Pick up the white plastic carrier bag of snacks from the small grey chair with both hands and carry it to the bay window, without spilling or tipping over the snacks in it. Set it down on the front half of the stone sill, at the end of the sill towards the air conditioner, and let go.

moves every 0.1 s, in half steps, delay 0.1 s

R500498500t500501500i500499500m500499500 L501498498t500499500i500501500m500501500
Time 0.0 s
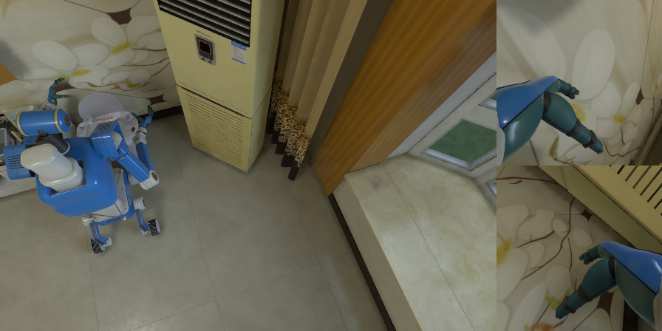C566 R335960550449488585585504552096t515488623i521606624m504606625e364955420 L225920564591484538541537416096t515512623i521394624m504394625e166947449

R498498499501494496500t500503501i500498501 L505502494496498502500t500497501i500502501
R497498497502486491500t500508502i500495501m500497500 L515508486489492506500t500491503i500505502m500504501
R497498497503476487500t500502501i500498501m500496500 L524514478484488510500t500497501i500503501m500504500
R496498499504470483500t500502500i500498500m500499500 L529518472478486513500m500501500
R494500498506466478500t500502500i500498500m500499500 L529520467475484513500t500499500i500502500m500504500
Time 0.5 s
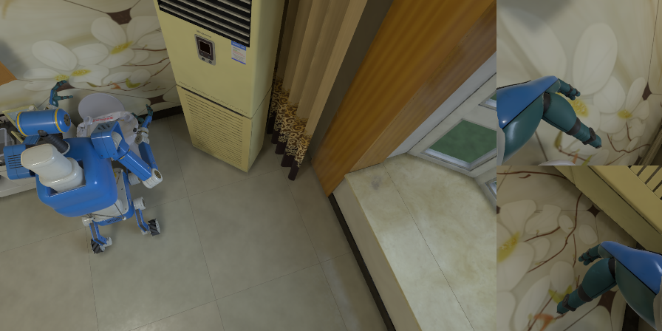C566 R334960549439490579579498561094t515493624i521602625m504603625e370952422 L228923561590491544544532416092t515506625i521400626m504398626e166949446

R494500498506466478500t500510502i500493501m500498500 L526520461474482515500t500497500i500500499m500504500
R494498498506464478500t500503500i500496500m500495500 L521520457476484516500i500499499
R493498499506464478500t500502500i500497500m500495500 L518520455476484516500t500497499i500498498m500504499
R490496499506464478500t500500499i500498499m500495500 L512520447474484517500t500497499i500502498m500504499
R490496499503466479500t500499500i500501500m500499500 L509516441473484516500t500496500i500495499m500505500e496504468
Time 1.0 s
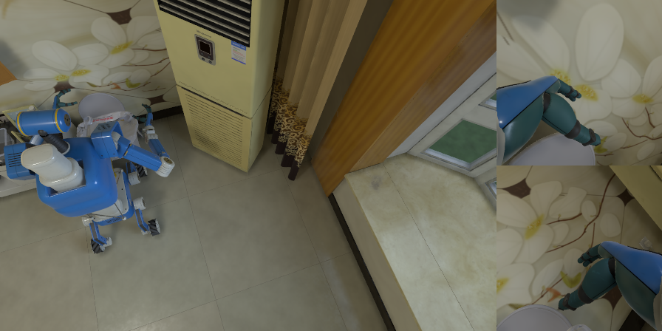C566 R331961548416502554553480583083t515498625i521595626m504598625e394933438 L234930550581516557554519418083t515502624i521405627m504404625e169955435

R490496499501468477500t500511501i500492501m500496500 L503518442473484516500t500494500i500491497m500506500e492500472
R487498500498470472500t500503500i500495500m500495500 L502524446473482516500t500493501i500498500m500503501e499502480
R482500500492478469500i500497499 L500532460471480518500t500483500i500510501m500505500
R479500500486488467500t500499499i500499499m500495500 L500542479471480515500t500496500i500507499m500505500
R476502500482498466500t500501499i500496500m500495500 L500546494473480513500t500498500m500505500
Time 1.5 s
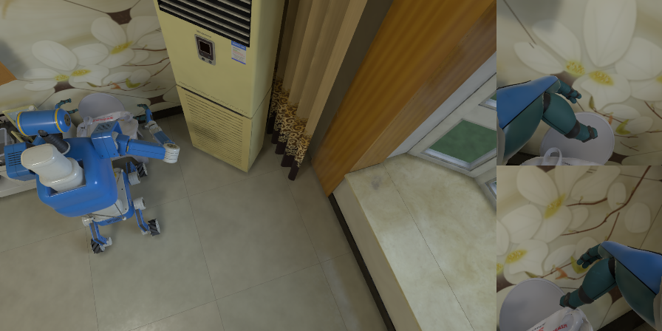C566 R327963548409525534529476593074t515502625i521590625m504592625e402919449 L233938540567541562565508424063t515488625i521410628m504411625e170956431

R475502502480500465500t500504499i500494500m500495500 L499550504474480512500t500502500i500499497m500505500
R473500498479500463500t500504500i500494500m500495500e435614420 L499548507474480512500t500499500i500505499m500504500e528512535
R474500496479500463500t500505500i500495500m500495500 L500546506474478512500t500496500i500501500m500502500e530512536
R477502499479502463500t500506500i500496500m500495500 L500540500477478512500t501484498i500509500m500505499e532510536
R477504502479502463500i500496500m500495500 L500540497477478512500t500497500i500505500m500505500e535512533
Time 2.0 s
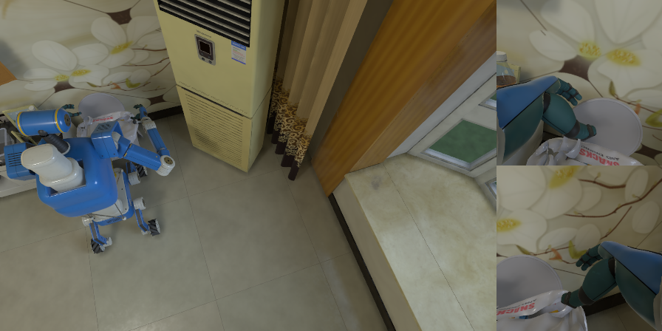C566 R321965548422556527523485596059t515509624i521582625m504584625e387942436 L233951541551560562577500436056t516486625i521413626m504417625e178960439

R477506502479502463500t500505500i500496500m500495500 L501534496477478512500t500499500i500509500m500505500e535510533
R476504500479504463500t500505500i500496500m500495500 L502532491478476513500t499502501i500505500m500504501e536510534
R472506502479502463500t500505500i500496500m500495500 L505528485478476513500t499498500i500504500m500504500
R469510502480502465500t500504500i500496500m500495500 L503528484480476514500t500498500m500501500
R463522503482502469500t500504500i500497500 L507536485482480511500t501488498i500509499m500504499
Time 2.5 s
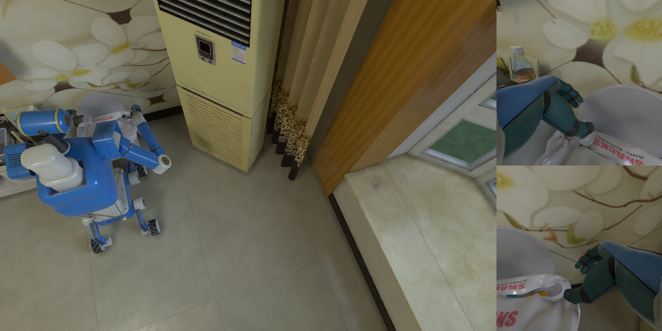C566 R316968548441579517522495597047t515515624i521577625m504577625e382949444 L232960539534574558587498451045t515483625i521421626m504423625e185962445

R455540500487502475500t500504500i500497500 L513548488487484509500t500499500i500501500m500501500
R452550501490500484500t500510499i500493499m500497499 L517554493492488506500t500491498i500507499m500504499
R456550502t500499500i501500500m500499500 L515552497t499504500i501499500m500500501e515508495
R470534501t500499500i500502500m500501500 L511536499499498502500e505504494
R483516498 Lt500505501
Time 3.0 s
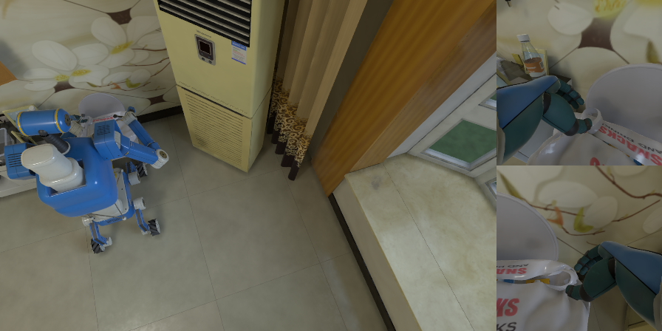C566 R306980549454588510522500598038t515520624i521573625m504574625e374957456 L235973537523581555592500461037t515478624i521426625m504425625e192964446

R494502498501500498500m500501500 L501502498
hold
R500496500
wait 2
R501494498 L500494497
hold
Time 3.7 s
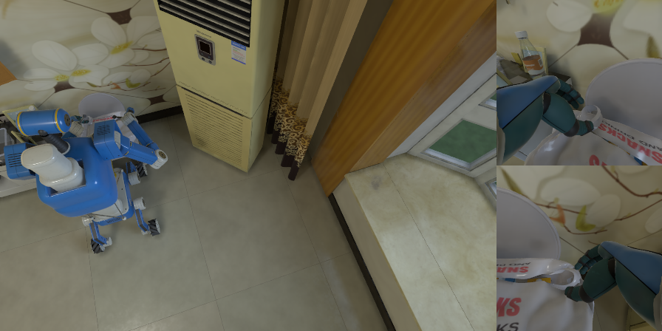C566 R305980549454588511522500598040t515519624i521574625m504575625e374957456 L236973537523581554592500461040t515481624i522425625m504425626e193964446

L498494499
L498496499
hold
hold
R491512498t500501500 L499512502t500498500m500501499
R483528498500498500500t500505500i500497500m500498500 L499526504500498500500t500499500
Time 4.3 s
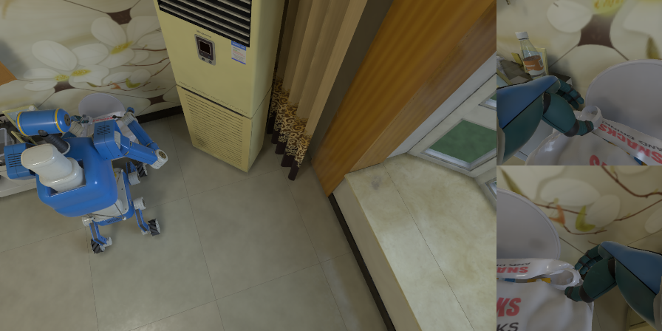C566 R306980549454588511522500598040t515519624i521574625m504575625e374957456 L236973537523581554592500461040t515480624i522425625m504425626e193964446

R476540500t500502500i500498500 L499536507t500495499i499502500m500502499
R475544502500498500500t500506499i500496499 L502536507501498498500t500498500i500503500m500503500
R476544500500498500500t500500501i500499500m500498500 L501538508500498497500t500494499i500503500m500501500e502502494
R477544499t500506500i500497500 L501540508498498499500t501487497i500508498m500504499e504502498
R479546500t500498500i500502501m499500500 L502536510500498500500t500498500i500502500m500501500e504500501
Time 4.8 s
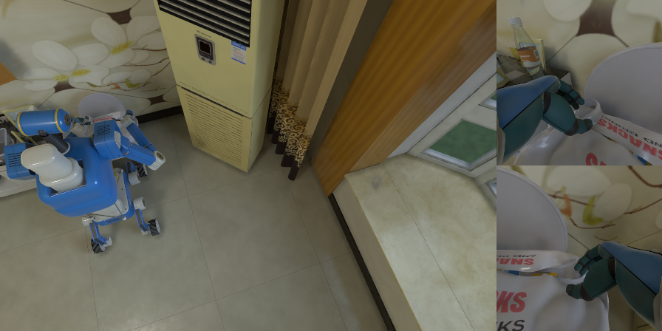C566 R300991549454588509520500598033t515524624i521571625m504572625e369960455 L236982539522581554593500463032t515475624i521428625m504428625e194965444

R483546501t500498500i500500501m500499500 L505534512t500505501i500499500
R486542501 L507530514i500496501m500499501
R489536501 L504528514
R489530501 L504522511
R490526499 L503518508
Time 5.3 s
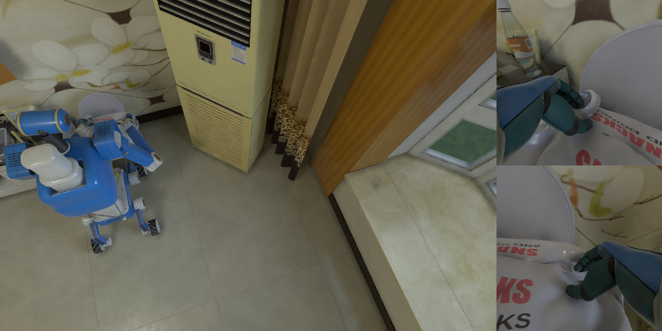C566 R296999550454588509520500598034t515522624i521571626m504571625e364963454 L237991542522581554593500463033t515477624i521429625m504429625e196966445

R494514500 L502510504
hold
R500498500
Rt500505500i500493499m500496500 Lt500495500i500504500m500505500
hold
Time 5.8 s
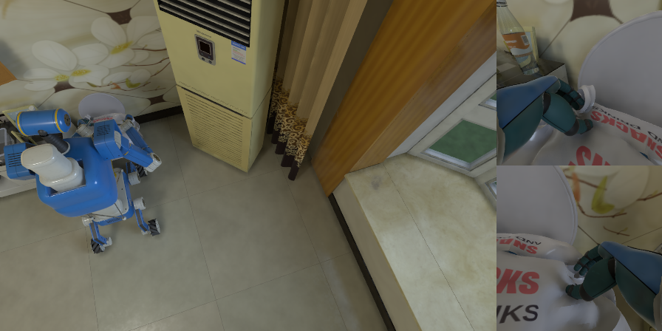C566 R295999550454588509520500598033t515522624i521571626m504571625e363964454 L237993543522581555593500463034t515477624i521429625m504429625e197966445

Rt500505500i500494500m500495500 Li500504500m500505500
Rt500504500i500496500m500495500 Lt500496500i500504500m500505500
Rt500504500i500496500 Lt500496500i500504500m500505500
Rt500504500i500495500m500495500 Li500504500m500505500
Rt499504500i500495500m500495500 Lt500496500i500504500m500505500
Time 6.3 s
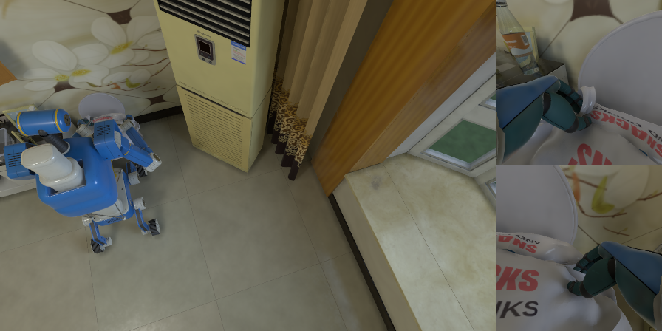C566 R295999550454588509520500598018t516530624i521562625m504563625e363964454 L237993543522581555593500463019t516471624i521435625m504437625e196966445

Rt499504500i500495500m500495500 Lt499496500i500504500m500505500
Rt500504500i500495500m500495500 Lt499496500i500504500m500505500
Rt500505500i500495500m500495500 Lt500496500i500504500m500505500
Rt500505500i500494500m500495500 Lt500496500i500504500m500506500
Rt500505500i500494500m500495500 Lt500496500i500505500m500506500
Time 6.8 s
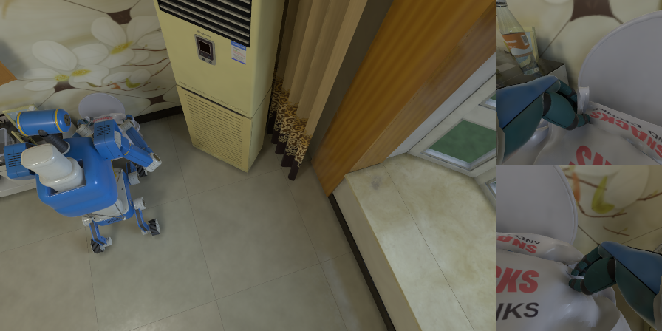C566 R295999550454588509520500598004t515536625i521554626m504556625e363964454 L237993543522581555593500463008t515465624i521441625m504444626e196966445

Rt500505500i500494499m500495500 Lt500496500i500505500m500506499
Rt500505500i500494498m500495500 Lt500496500i500505500m500506499
Rt500508499m500494499 Lt500495500i500505500
Rt501511496i499493497m500497498 Lt500495500i500505500m500503500
Rt503526489i498483493m500493496 Lt500495500i500506499
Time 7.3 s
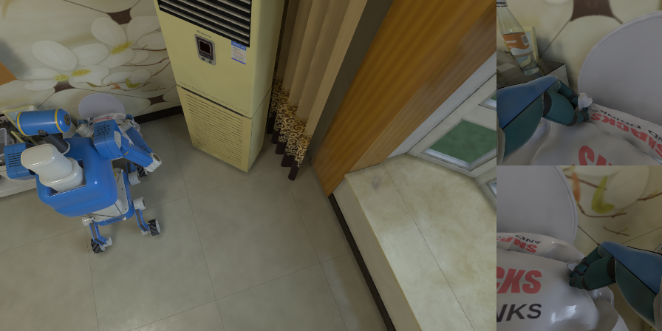C566 R295999550454588509520500598000t514538626i521550625m504550626e363964454 L237993543522581555593500463000t515460625i521448626m504452625e196966445

Rt505539479i496474486m501488492 Lt500494500
Rt507542476i496471483m501485491 Li500503499
Lt502482493i498512495m500506497
Rt507540477i496472484m501485491 Lt504466484i496523489m501511494
Lt506457475i495530483m502515491
